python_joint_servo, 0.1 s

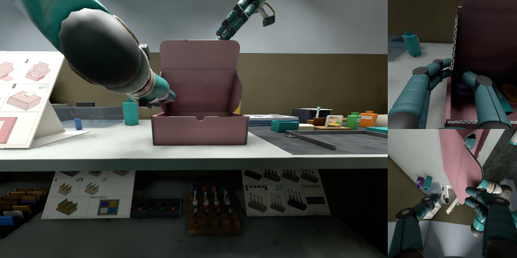R joints 129 65 -64 75 -52 81 39, 588 -76 290, 6 67 -74, -98 -8 -16, 50, tips 0 -34 146, 12 33 147, -12 32 147. L joints 142 50 -123 136 -164 96 45, 569 96 118, 98 0 -20, -1 -100 -1, 0, tips 0 6 145, 12 -7 146, -12 -8 146. Torso joints 337. Base. Head 0 12. Camera 182 0 112, 98 0 -20, 0 -100 0
right.servo_j([2.249, 1.133, -1.117, 1.315, -0.913, 1.410, 0.677])
right.gripper.move(0.050)
right.move_thumb(0.000, -0.034, 0.146)
right.move_index(0.012, 0.033, 0.147)
right.move_middle(-0.012, 0.032, 0.147)
left.servo_j([2.486, 0.866, -2.154, 2.366, -2.869, 1.673, 0.780])
left.gripper.move(0.000)
left.move_thumb(0.000, 0.006, 0.145)
left.move_index(0.012, -0.007, 0.146)
left.move_middle(-0.012, -0.008, 0.146)
torso.move(0.337)
base.move(0.000, 0.000, 0.000)
head.move(0.000, 0.205)

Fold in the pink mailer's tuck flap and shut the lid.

right.servo_j([2.270, 1.006, -1.152, 1.242, -0.925, 1.376, 0.811])
left.servo_j([2.484, 0.865, -2.155, 2.365, -2.870, 1.672, 0.781])
left.move_thumb(0.000, -0.016, 0.133)
left.move_index(0.012, 0.011, 0.137)
left.move_middle(-0.012, 0.012, 0.136)
head.move(0.003, 0.205)
